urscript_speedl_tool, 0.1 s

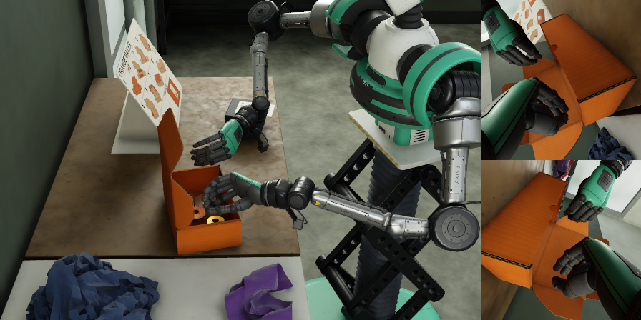R -105 887 1332, -93 33 -18, 15 -11 -98, 8, tips 15 35 124, 22 58 126, 3 58 126, -13 58 122, -28 61 110. L -64 902 1139, -89 33 -31, 32 0 -95, 0, tips 15 -42 123, 21 -56 126, 4 -55 125, -13 -57 121, -28 -61 110. Base. Camera 1011, 0 56 83, 100 -1 0

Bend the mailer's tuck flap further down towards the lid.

speedl(in_tool([-0.069, 0.027, -0.120, -0.36, 0.77, 0.85]), a=5) # right
rq_move(175) # right
set_thumb([0.000, 0.000, 0.000]) # right
set_index([0.000, 0.000, 0.000]) # right
set_middle([0.000, 0.016, -0.004]) # right
set_ring([-0.004, 0.019, 0.000]) # right
set_little([0.000, 0.000, 0.000]) # right
speedl(in_tool([0.003, 0.018, -0.022, 0.11, 0.59, 0.06]), a=5) # left
rq_move(169) # left
set_thumb([0.000, 0.000, 0.000]) # left
set_index([-0.006, -0.016, 0.002]) # left
set_middle([0.000, -0.027, -0.002]) # left
set_ring([0.000, 0.000, 0.000]) # left
set_little([-0.003, -0.025, -0.002]) # left
set_base([0.000, 0.000, 0.00])
